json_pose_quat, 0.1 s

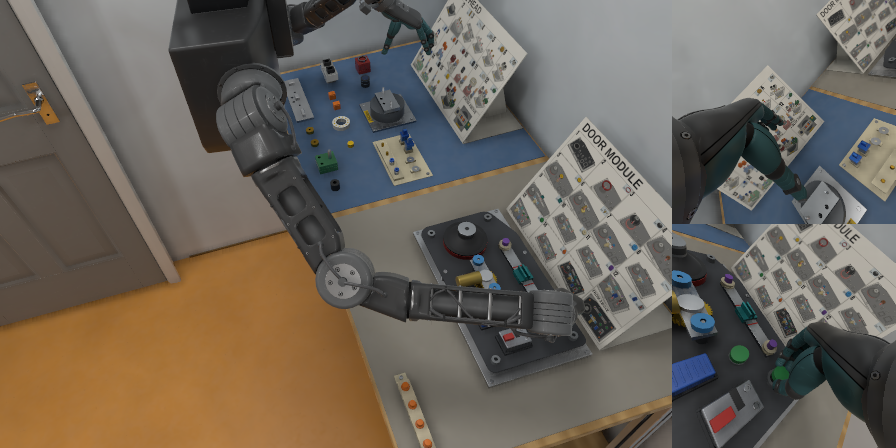R 577 -512 70, 0 -1 -100, 76 64 -1, 20, tips 15 29 124, 24 63 126, 6 64 125, -10 42 56. L 417 252 254, 0 -1 -100, -98 20 0, 96, tips 15 12 123, 21 -106 124, 4 -106 125, -13 -107 122. Base. Camera 161 -1026 1097, 0 64 -77, 99 -10 -8
{"right": {"position": [0.577, -0.512, 0.070], "rotation": [0.002, 0.421, 0.907, -0.004], "gripper": 0.020, "thumb": [0.015, 0.029, 0.124], "index": [0.024, 0.063, 0.126], "middle": [0.006, 0.064, 0.125], "ring": [-0.010, 0.042, 0.056]}, "left": {"position": [0.417, 0.252, 0.254], "rotation": [0.000, 0.633, -0.774, 0.003], "gripper": 0.096, "thumb": [0.015, 0.012, 0.123], "index": [0.021, -0.106, 0.124], "middle": [0.004, -0.106, 0.125], "ring": [-0.013, -0.107, 0.122]}, "base": [0.000, 0.000, 0.000]}

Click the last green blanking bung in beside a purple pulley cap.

{"right": {"position": [0.577, -0.512, 0.069], "rotation": [0.000, 0.422, 0.907, 0.004], "gripper": 0.005, "thumb": [0.018, 0.044, 0.119], "index": [0.022, 0.052, 0.123], "middle": [0.006, 0.058, 0.122], "ring": [-0.010, 0.043, 0.056]}}
